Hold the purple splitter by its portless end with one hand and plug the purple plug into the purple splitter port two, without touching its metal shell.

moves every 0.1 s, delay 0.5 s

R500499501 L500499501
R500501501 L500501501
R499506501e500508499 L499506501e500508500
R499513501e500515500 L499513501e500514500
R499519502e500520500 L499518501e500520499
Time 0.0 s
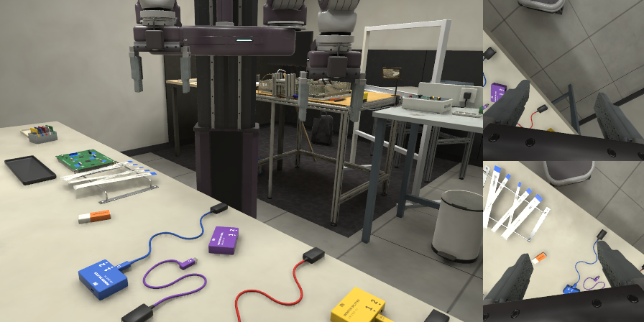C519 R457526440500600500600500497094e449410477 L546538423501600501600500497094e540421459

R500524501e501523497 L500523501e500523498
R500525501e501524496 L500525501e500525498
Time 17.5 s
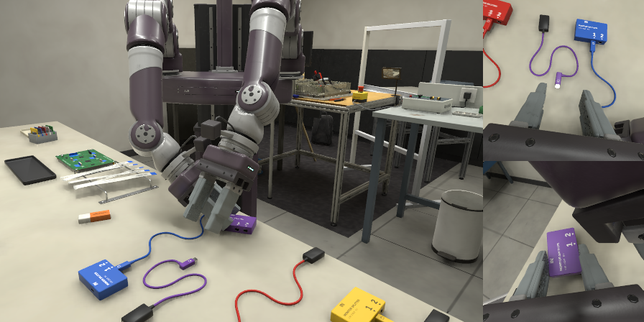C519 R497583401574564480474500403043e448490454 L483577376459582459429500571049e516481447

hold
L500499501500500501500
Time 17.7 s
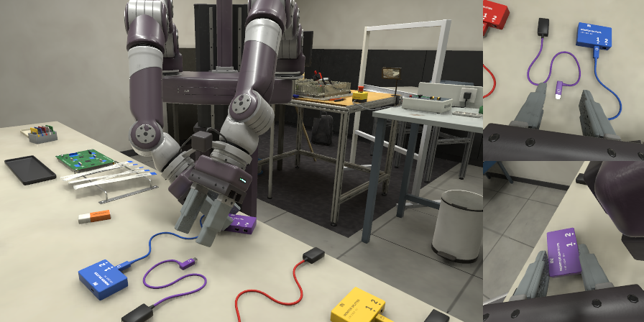C519 R497583401574564480474500403043e448490454 L480580372459581459429500571049e515487446

hold
hold
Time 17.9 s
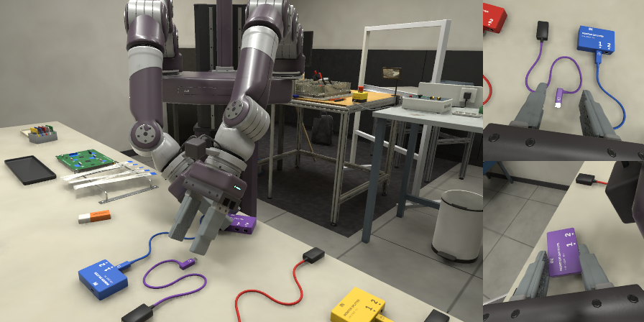C519 R497583401574564480474500403043e448490454 L479581370459581459429500571049e514489446

L500500501500500500494
L500501501500499500479
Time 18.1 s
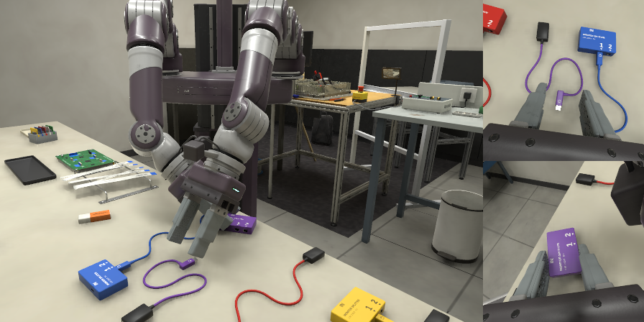C519 R497583401574564480474500403043e448490454 L479581370459581458429501570049e514489446

L500503500
L500505499500499500493
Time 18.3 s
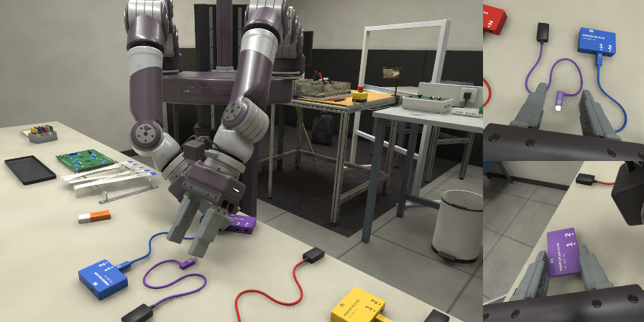C519 R497583401574564480474500403043e448490454 L479581370459581458429500570049e515489446

L500506499
L500507500
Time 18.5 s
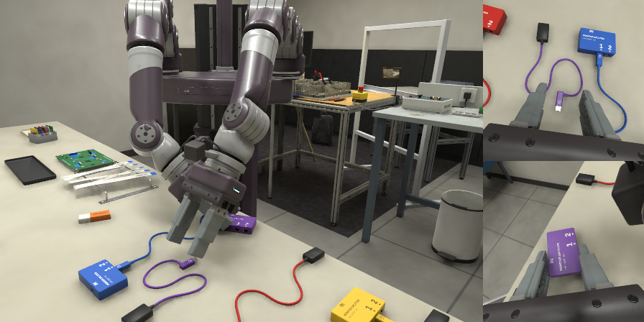C519 R497583401574564480474500403043e448490454 L479581370459581458429500570049e515490446

L500508501
L500507501
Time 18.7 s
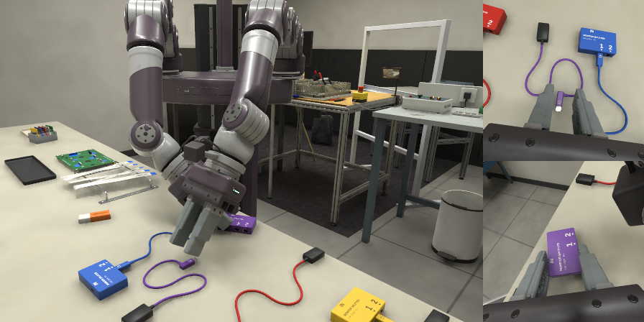C519 R497583401574564480474500403043e448490454 L479582369459581458428500570028e514490446

L500505501
L500502501
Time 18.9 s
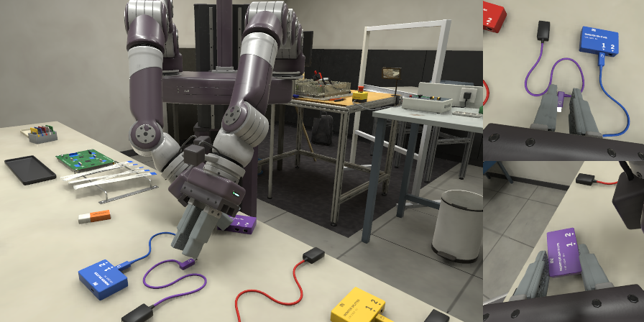C519 R497583401574564480474500403043e448490454 L479583369459581458428500569021e514492446

hold
hold
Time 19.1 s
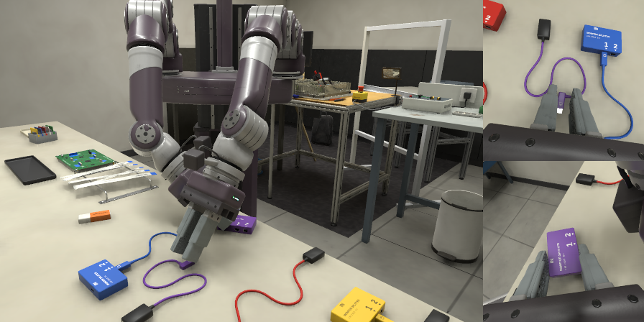C519 R497583401574564480474500403043e448490454 L479585369459581458428500569021e514494446

hold
hold
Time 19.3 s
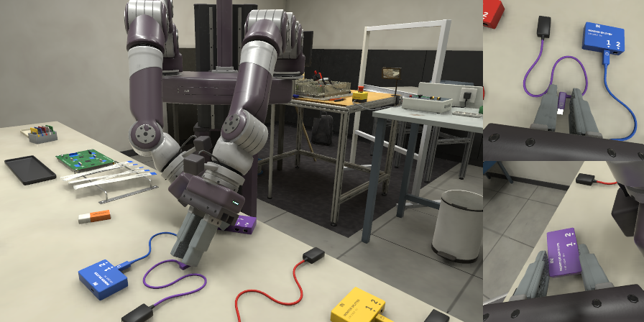C519 R497583401574564480474500403043e448490454 L479587369459581458428500569021e514496446

hold
L501499502
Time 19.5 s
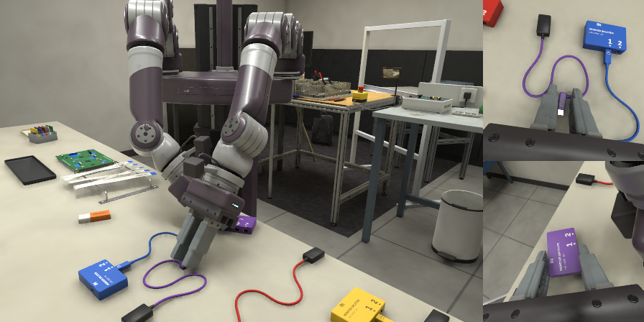C519 R497583401574564480474500403043e448490454 L479587368459581458428500569021e514496446

hold
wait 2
L501500501
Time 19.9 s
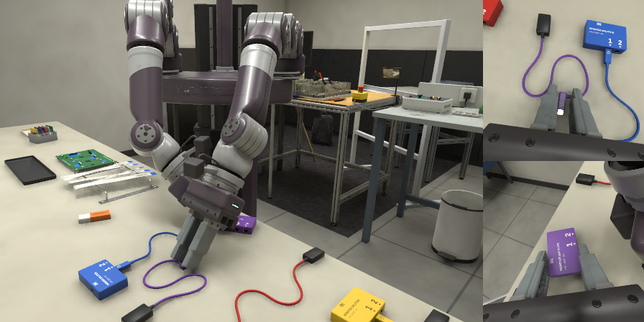C519 R497583401574564480474500403043e448490454 L479587368459581458428500569021e514496446

hold
hold
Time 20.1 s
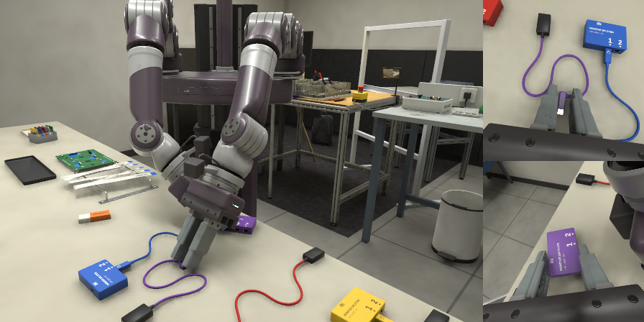C519 R497583401574564480474500403043e448490454 L479588369459581458428500569021e514496446

L500499502
L500497502500500500495
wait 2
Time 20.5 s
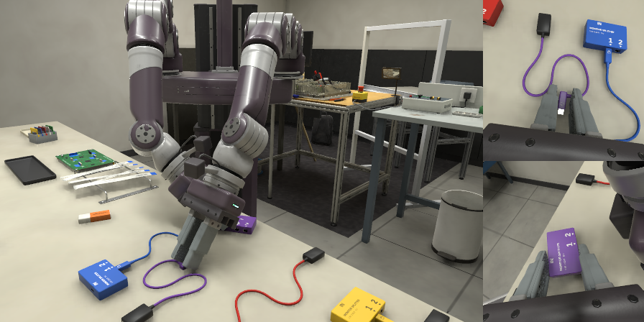C519 R497583401574564480474500403043e448490454 L479588368459581458428500569021e514496446

L500498501499500500484
hold
hold
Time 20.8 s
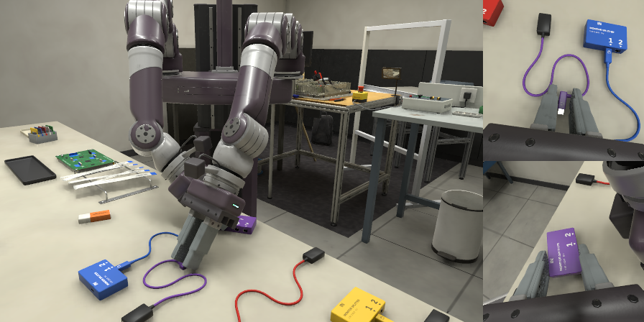C519 R497583401574564480474500403043e448490454 L479588369459581458428500569019e514496446

hold
L502494502500499500500
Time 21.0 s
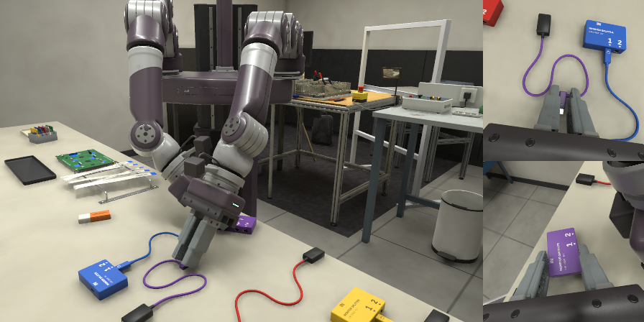C519 R497583401574564480474500403043e448490454 L479587369459581458428500569016e514496446

L503489503500498500500
L510485506500496500500
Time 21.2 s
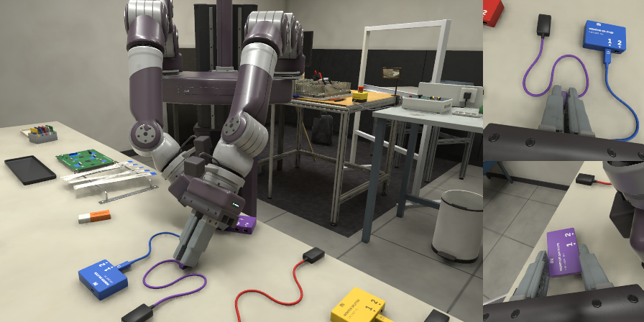C519 R497583401574564480474500403043e448490454 L479587369459581458428500569010e514495446

L518483510500492500500
L526483514501489500500
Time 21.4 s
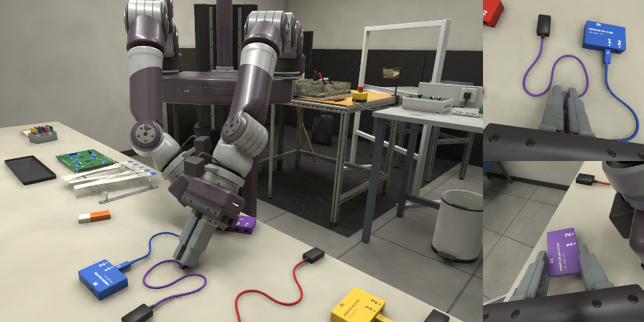C519 R497583401574564480474500403043e448490454 L479587369459581457428500569010e514495446

L532486518501486500500
L535492520501485499500
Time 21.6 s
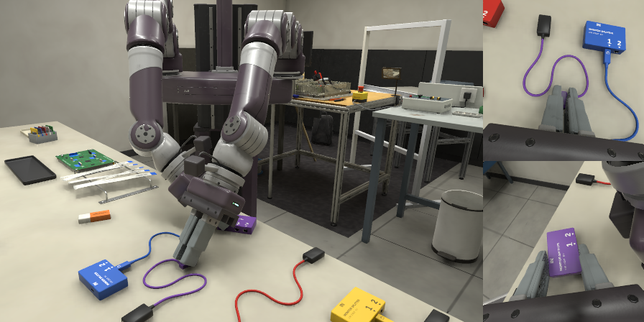C519 R497583401574564480474500403043e448490454 L479585369460581457427500569010e514493446

L536498520501485499500
Re501501499 L533503519501485500500e510494513
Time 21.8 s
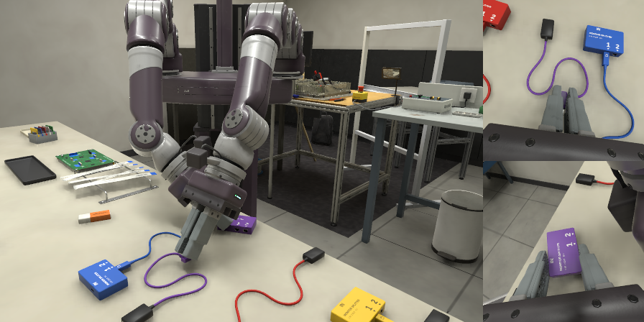C519 R497583401574564480474500403043e448490454 L482582370461580455425500566010e515486446

L529506517500487500500
L526509515500489499500
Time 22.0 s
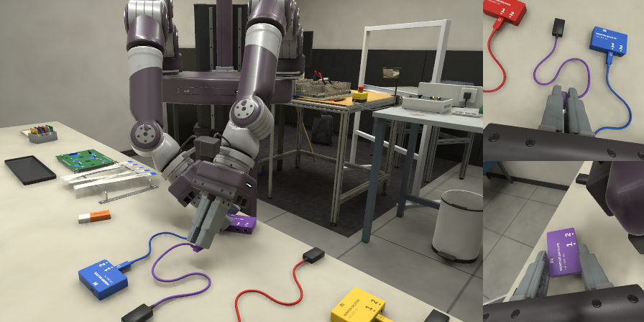C519 R497583401574564480474500403043e448490454 L488578372465580452419500558010e518480448

L523510513500490499500
L517508511500492500500
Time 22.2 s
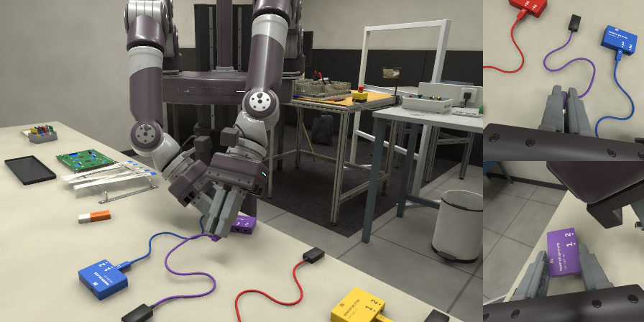C519 R497583401574564480474500403043e448490454 L496577376471581448413500549010e520477452

L511505508500494500500
L506502504
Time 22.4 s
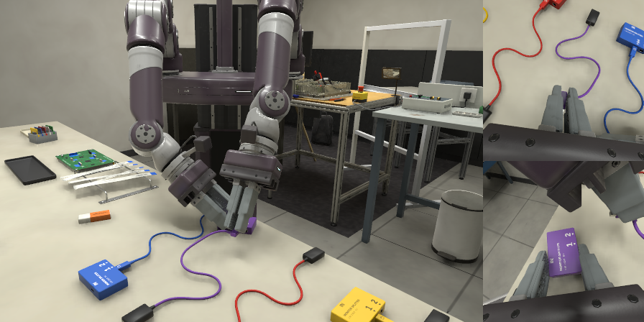C519 R497583401574564480474500403043e448490454 L502578380477581446408499539010e522476455

hold
hold
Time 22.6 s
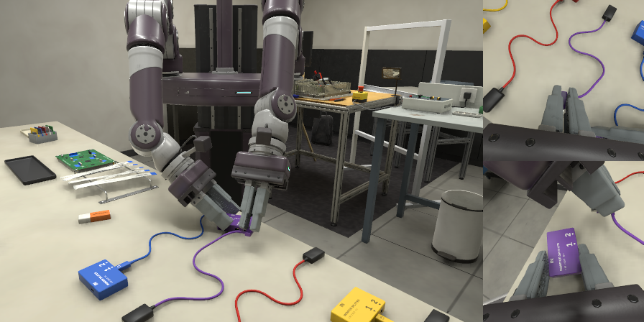C519 R497583401574564480474500403043e448490454 L508580383481581444405500532010e524479459

hold
hold
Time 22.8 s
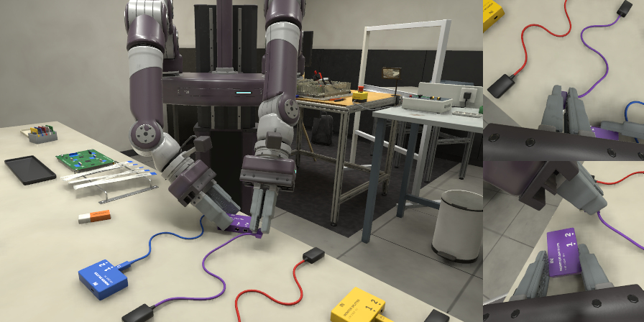C519 R497583401574564480474500403043e448490454 L511582385484581443404500526010e525480461

hold
L499499501
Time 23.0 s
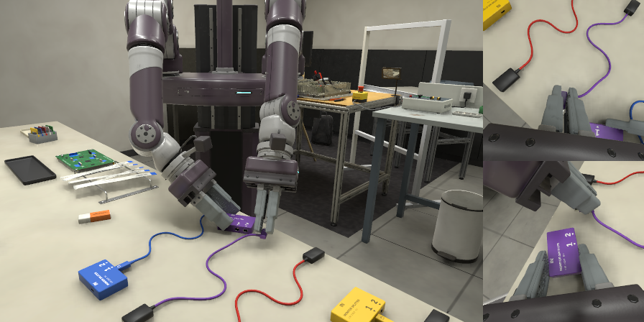C519 R497583401574564480474500403043e448490454 L512582385485581443403500525010e525481461

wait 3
L495500502
L490500504
L485501506
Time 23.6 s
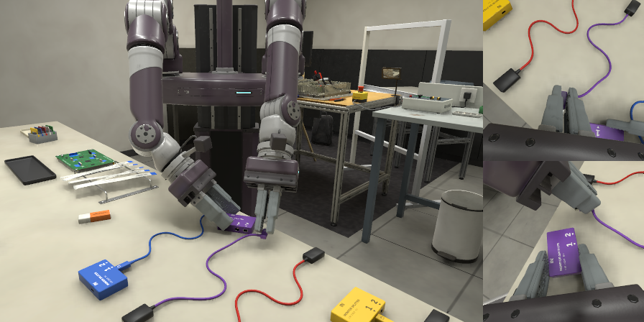C519 R497583401574564480474500403043e448490454 L512582385485581443403500525010e525481461

L481502507
L481505507500501500500
